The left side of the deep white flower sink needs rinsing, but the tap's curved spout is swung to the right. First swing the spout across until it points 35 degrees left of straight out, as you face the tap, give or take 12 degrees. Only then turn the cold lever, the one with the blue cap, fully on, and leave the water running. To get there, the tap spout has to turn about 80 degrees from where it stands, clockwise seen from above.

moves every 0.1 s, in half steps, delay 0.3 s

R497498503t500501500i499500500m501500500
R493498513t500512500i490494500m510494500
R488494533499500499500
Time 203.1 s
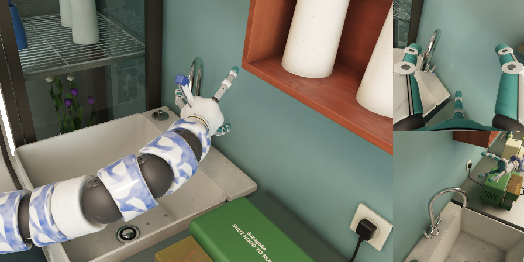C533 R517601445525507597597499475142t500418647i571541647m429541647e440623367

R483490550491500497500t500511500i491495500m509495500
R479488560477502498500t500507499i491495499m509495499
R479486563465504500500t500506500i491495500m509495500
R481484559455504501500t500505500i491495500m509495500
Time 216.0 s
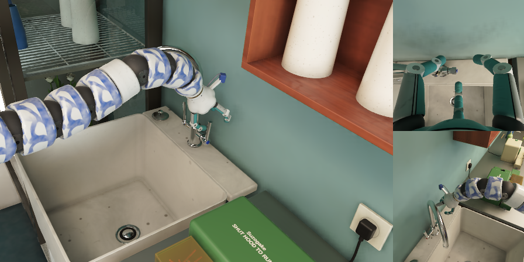C533 R524653508544579543516540410064t500465650i534519650m460523647e444604433

Rt500518495i488493498
Rt500514496i488493498
Ri488493497
Ri489493497
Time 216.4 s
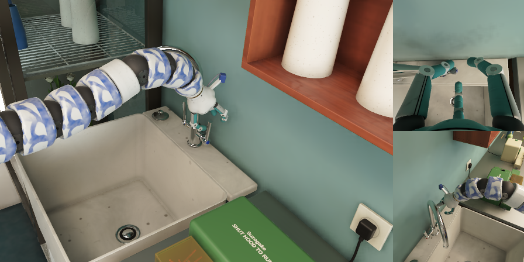C533 R524653508544579543516540410040t500487647i521512649m460523647e444604433

Ri490494496
hold
hold
R501510517
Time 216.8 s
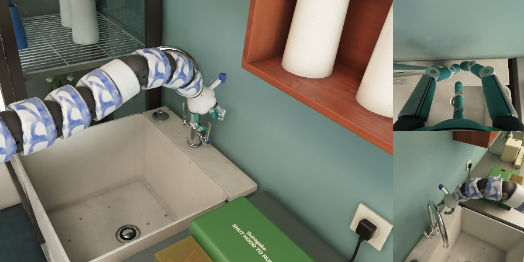C533 R524653508544579543516540410025t500495645i509505646m460523647e444604433

R502522532
R500538535
R497544527
R489546509
R486528498
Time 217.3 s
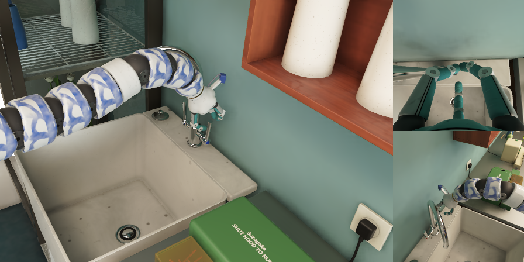C533 R524655511544579542516540410024t500495645i508505646m460523647e445600435

R478516488499500501500
R471506481497500503500
R464504474495500506500
R455506469493500507500t500507496i494498497
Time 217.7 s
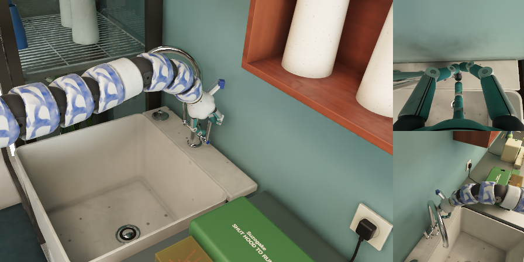C533 R523662513544579542515540410025t500494645i508505646m460523647e444603436

R449514463492500509500t500513493i488497495
R449524463492500509500t500518490i484497492
R452532463490500510500t500521488i482498491
R458540469490500510500t500522487i481498490
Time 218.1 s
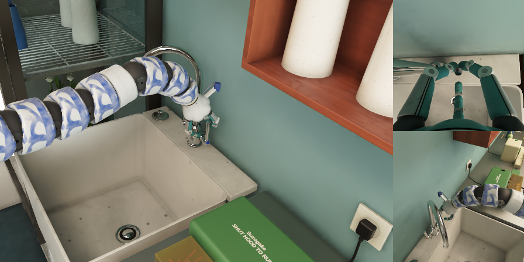C533 R518663509542582540514538409028t500490647i510503647m460523647e441610434

R464548471489500512500t500520488i483497490
R470550477490500510500t500515491i490495494
R477550481490500510500t500502499i497493497
R482548484490500507500t500497501i499492498
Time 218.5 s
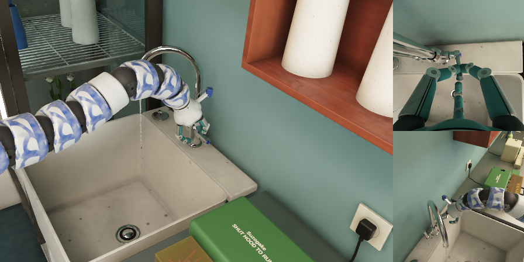C533 R512667505538585537513535407021t500500643i504508645m460523647e437615432

R490542488492500506500t500496502i499492498
R493536493t500495502
R496526496496500504500t500496502
Ri497495498
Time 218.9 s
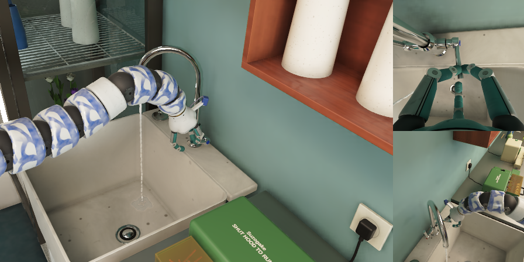C533 R508673502534588534511532406023t500497644i506508646m460523647e437617432

R499514499i494493496
Rt500501501i491490495
Rt500503500i490489493
Rt500506499i489489492
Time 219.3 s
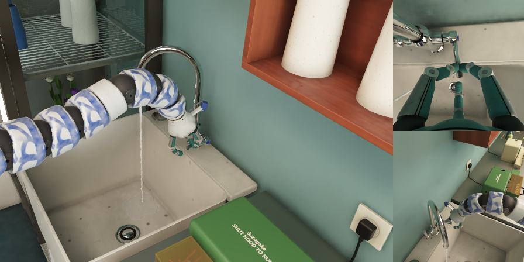C533 R508676502533589532511530405025t500493646i507505646m460523647e437617432

Rt500508497i488488490
Rt500510496
R499516501
R497520500497500503500
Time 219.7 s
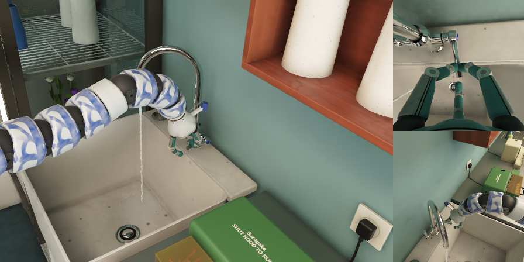C533 R508676502533589532511530405024t500493647i506503646m460523647e438617432

R497520500t500502498i498498498
Rt500504496i496497496
Rt500506494i493495495
Rt500508493i491493493
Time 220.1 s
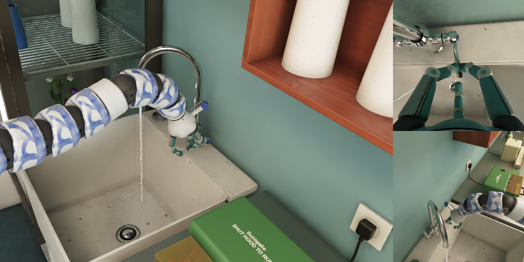C533 R508676502532589532511530405024t500493647i506504646m460523647e438616432

Rt500510494i488492493
Rt500512495i489492494
Rt500513497i490493496
R496510499t500507499i495496498
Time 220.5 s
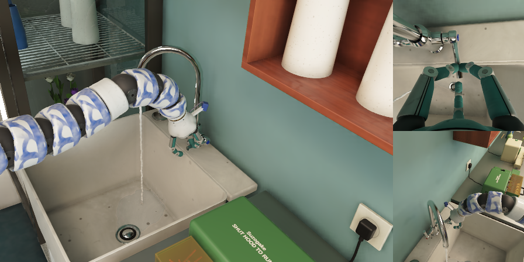C533 R508676502532589532511530405025t500493644i507504644m460523647e438616433

R497500497t500499499i500499499
R497478494494500503500t500496498i502500499m498501500
R495442487492500506500t500494499i504501499m496502500
R491406475492500506500t500484500i513507500m492505500
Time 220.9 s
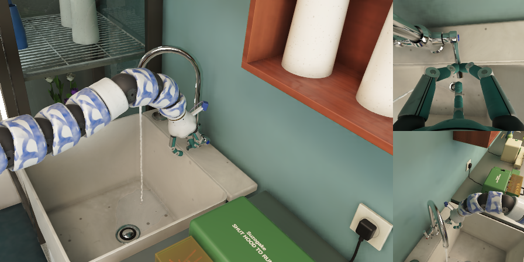C533 R508676502532589532511530405024t500494646i507505646m460523647e438616433

R487384458490500507500t500474502i527516502m482510500
R485382442490500507500t500461502i536521502m474515500
R482394434490500507500t500456501i540523501m480512500
R484414435490500507500t500455500i539522500m486508499
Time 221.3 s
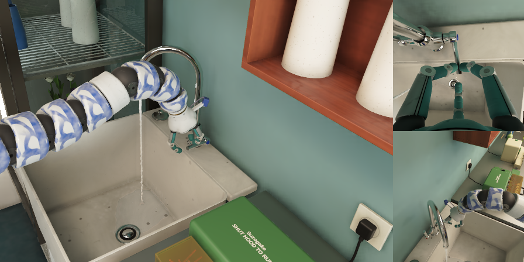C533 R507668500530591529510527404040t500483645i513508645m455526647e439611433

R484440447t500467500i527515500
R490460464t500483500i518510499
R492480479t500494500
Rt500496499
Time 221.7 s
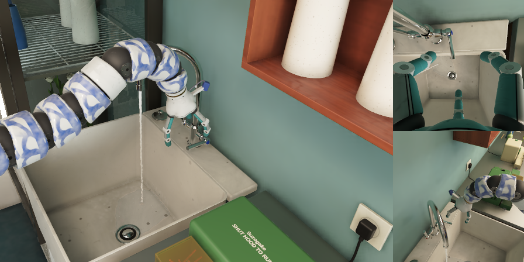C533 R504652490527593525509523403128t500431647i559534648m431540647e439606429

Rt500497499
Rt500499500
hold
R500498500
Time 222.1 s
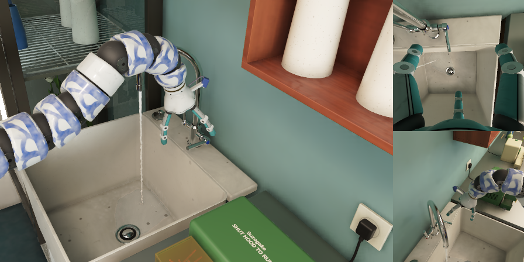C533 R503649486525594523509522403142t500418647i571541647m429541647e439605428

hold
hold
R500498500
hold
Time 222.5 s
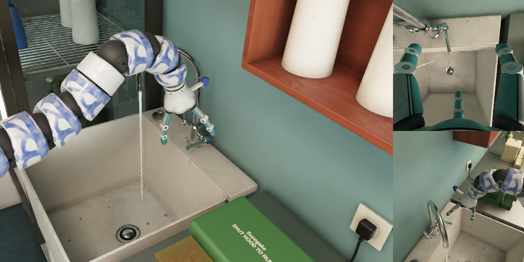C533 R503649486525594523509522403142t500418647i571541647m429541647e440605428

hold
hold
hold
hold
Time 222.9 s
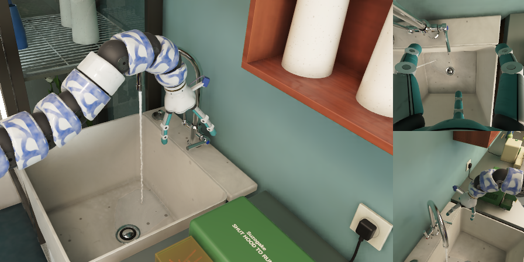C533 R504649486525594523509522403142t500418647i571541647m429541647e440605428

hold
hold
hold
hold
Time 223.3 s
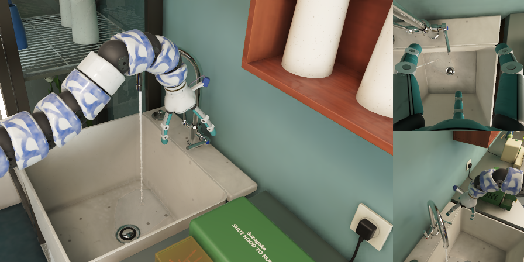C533 R504649486525594523509522403142t500418647i571541647m429541647e440605428

hold
hold
hold
hold
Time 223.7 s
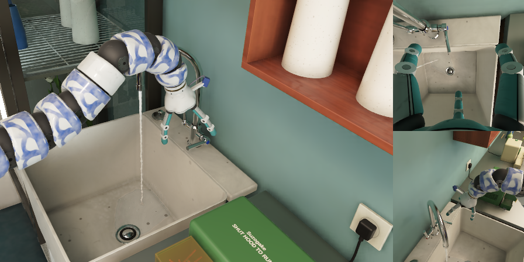C533 R504649486525594523509522403142t500418647i571541647m429541647e440605428

hold
hold
hold
hold
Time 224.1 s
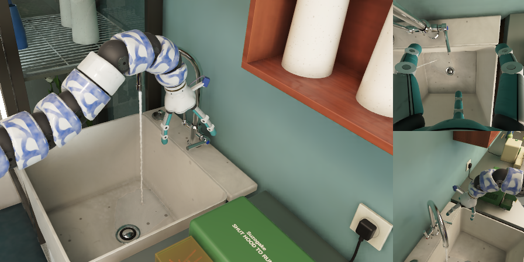C533 R504649486525594523509522403142t500418647i571541647m429541647e440605428

done
